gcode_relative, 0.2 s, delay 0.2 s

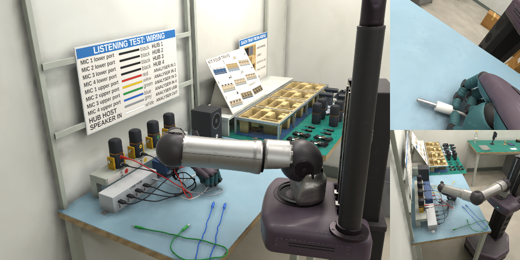R 389 -277 -2, -4 -17 -98, -98 22 0, 0, tips 18 37 106, 21 52 107, 6 43 70, -10 40 62, -21 39 56. Base. Camera 62 1009 729, 26 -90 -35, -96 -27 -4

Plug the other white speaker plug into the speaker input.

G91 G1 X0.3 Y-0.4 Z18.1
M100 (middle) 0.0 0.0 -1.1
M100 (ring) 0.0 0.1 -1.1
M100 (little) -0.5 -0.2 -1.6
